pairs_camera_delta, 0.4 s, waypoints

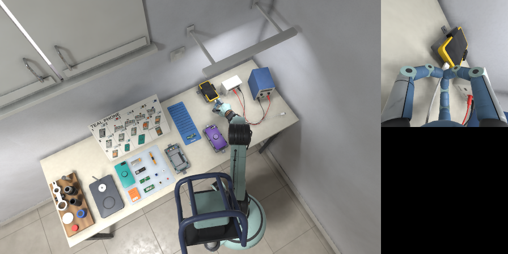R 178 -163 1749, -40 -53 75, 66 -73 -16, 1, tips 0 -11 131, 4 2 130, -9 6 132. Base. Camera 1596, 1 -38 -92

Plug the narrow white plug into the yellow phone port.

position x=-8 y=-12 z=+5 rotation rx=+0.4 ry=-0.1 rz=-0.1 grip=-1 thumb thumb_x=+0 thumb_y=+4 thumb_z=-1 index index_x=-3 index_y=-2 index_z=-1 middle middle_x=+5 middle_y=-3 middle_z=-2 | base forward=+0 left=+0 turn_left=+0.0
